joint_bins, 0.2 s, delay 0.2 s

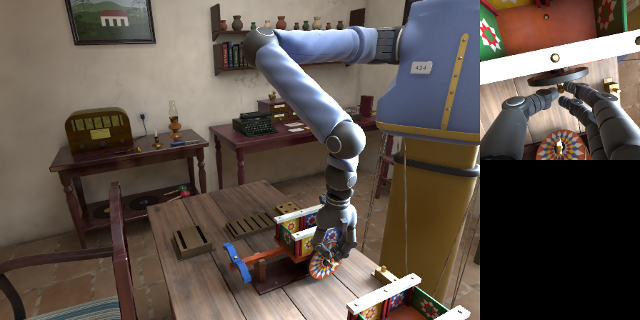R joints 93 21 -122 100 -64 3 24, 688 -79 122, -10 -6 -99, -80 60 5, 2, tips 0 -13 176, 15 14 178, -15 8 177. Torso joints 919. Base. Camera 1353 223 676, -66 -67 -34, -70 71 -4

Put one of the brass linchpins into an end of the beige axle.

127 128 128 127 129 127 127 0 128 128 128 128 128 128 128 128 128 128 128 128 128
